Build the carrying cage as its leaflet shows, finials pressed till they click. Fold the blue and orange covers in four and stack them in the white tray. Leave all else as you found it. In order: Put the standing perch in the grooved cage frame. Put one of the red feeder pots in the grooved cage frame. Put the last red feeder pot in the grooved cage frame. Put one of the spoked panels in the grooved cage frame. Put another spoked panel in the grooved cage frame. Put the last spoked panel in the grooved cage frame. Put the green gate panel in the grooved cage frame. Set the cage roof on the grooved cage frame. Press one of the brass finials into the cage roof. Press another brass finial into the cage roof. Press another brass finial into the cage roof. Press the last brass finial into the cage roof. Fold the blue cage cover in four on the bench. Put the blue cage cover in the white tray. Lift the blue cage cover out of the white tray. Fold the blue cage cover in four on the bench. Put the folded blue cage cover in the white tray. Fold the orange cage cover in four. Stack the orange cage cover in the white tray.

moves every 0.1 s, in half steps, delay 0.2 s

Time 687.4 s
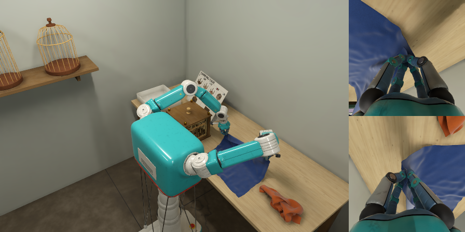C536 R638801542522597514404518523000t500493625i508500628m500504624r490500626e603710477 L588810617522597514447500585000t500506624i505500624m500496627r491500625e520712614

R506506504 L504504502502500496500
R506506502502500498500 L504502502
R506504502502500498500 L504500502
R506504502 L504502502
R504504504500500498500 L504504502500500498500
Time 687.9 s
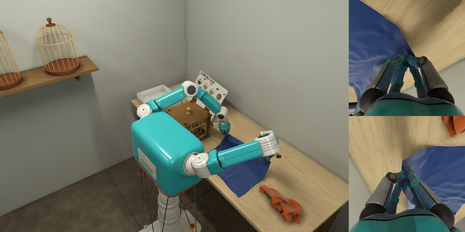C536 R640803544523596515405519524000t500493625i508500628m500504624r490500626e604712478 L589812618524596515447500585000t500506624i505500624m500496627r491500625e521713613

R506504504502500496500 L504504502502500498500
R506504502 L504504502502500498500
R506506502 L504504502
R506506504500500498500 L504502504500498498500
R506504504 L504502504
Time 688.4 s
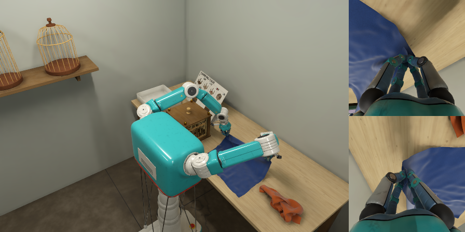C536 R642805545524596516405520524000t500493625i508500628m500504624r490500626e605714480 L591814619525596515448500585000t500506624i505500624m500496627r491500625e522715613

R506504502502500498500 L504502502502500496500
R506504502 L502502500
R506504502502500498500 L504502500
R504504504 L504504502
R504506504500500496500 L504504502502500498500
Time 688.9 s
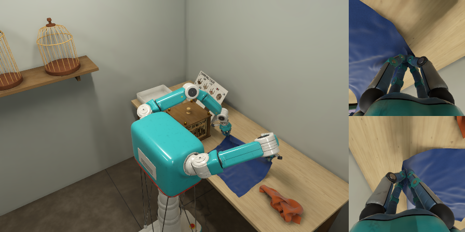C536 R644807546525595517405521524000t500493625i508500628m500504624r490500626e605716481 L592815619527595516447500585000t500506624i505500624m500496627r491500625e522717613

R506504504 L504502502
R506504502502500498500 L504502502e497508508
R506504502502500498500 L502502504500500498500
R506506504 L504502504
R506506502500500498500 L504502502502500498500
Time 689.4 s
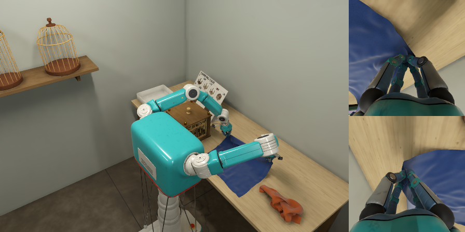C536 R645809547527595518406523524000t500493625i508500628m500504624r490500626e606717483 L593817620527595517447500585000t500506624i505500624m500496627r491500625e523719614

R506504502 L504502502502500498500
R506504502502500498500 L504502502
R506504504502500498500 L502504502500500498500
R506504504 L502502502502500496500
R506504504502500498500 L504502502
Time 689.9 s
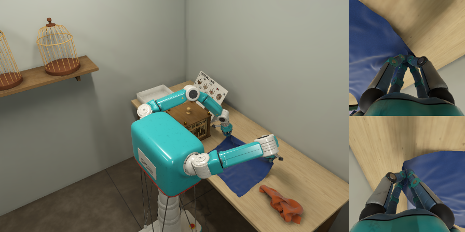C536 R647811548528594519406524524000t500493625i508500628m500504624r490500626e606719484 L595818621529594518447500585000t500506624i505500624m500496627r491500625e523721613

R506504502 L504502502
R506506502500500498500 L504502502
R506504504500500496500 L504500502500500498500
R506504504 L502502502
R506504502502500498500 L502502502502500498500
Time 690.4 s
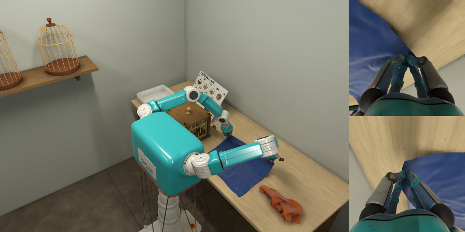C536 R649814550530594519406525524000t500493625i508500628m500504624r490500626e606721486 L596819622531593519447500585000t500506624i505500624m500496627r491500625e524722613

R506506502502500498500 L504502502e502512504
R506504504 L504502502502500498500e500510506
R506504504500500498500 L504502504
R506504504 L504502502500500496500
R506506502502500498500 L502502500
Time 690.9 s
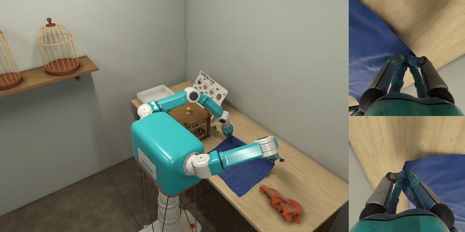C536 R651816551531593520407526525000t500493625i508500628m500504624r490500626e607724487 L597821623532593520448500585000t500506624i505500624m500496627r491500625e524725614

R506504502 L502502500502500498500
R506504502502500498500 L502502502
R506504504 L504502502502498498500
R506504504500500496500 L504500504e500510506
R506504504 L502500502502500498500
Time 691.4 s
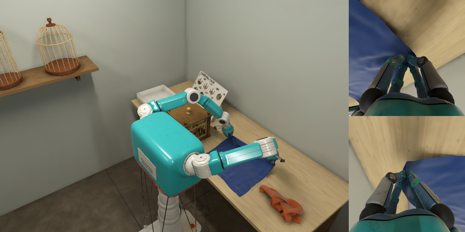C536 R653818552532592521407527525000t500493625i508500628m500504624r490500625e607726488 L599822624533592521447500585000t500506624i505500624m500496627r491500625e525726613

R506504504502502498500 L502500504
R506504502 L504502500500500498500
R506504502502500498500 L504502500500500498500
R506504502 L502502502
R506506502500500498500 L502500502502500498500
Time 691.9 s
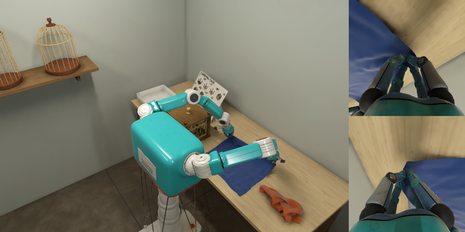C536 R655820553534591522408528526000t500493625i508500628m500504624r490500625e607728490 L600823624535591521447500585000t500506624i505500624m500496627r491500625e525728614

R506504504500500498500 L504500502502500496500
R506504504502500496500 L504500502e500508504
R506504504 L502502502e499512508
R506506502 L502502502500500498500e500510506
R506504502500500498500 L504502502502500498500
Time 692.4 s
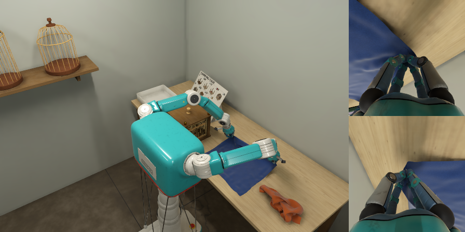C536 R657822555536590523408530526000t500493625i508500628m500504624r490500625e607731492 L601824625536590522447500585000t500506624i505500624m500496627r491500625e525730614

R506504502 L504502502
R506502504502500498500 L504502504502500498500
R506504504502500498500 L504502502
R506506502 L504502502
R508504503500500498500 L504500502500500498500
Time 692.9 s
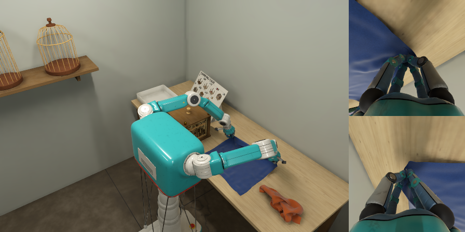C536 R659824556537590524409531526000t500493625i508500628m500504624r490500625e607733493 L602826626538590523447500585000t500506624i505500624m500496627r491500625e525733614

R508504504502500496500 L502502502e497510508
R506504504 L502502502502500496500e502512506
R506504502 L504502504e500510502
R506506502500500498500 L504502502
R506504504 L504500502
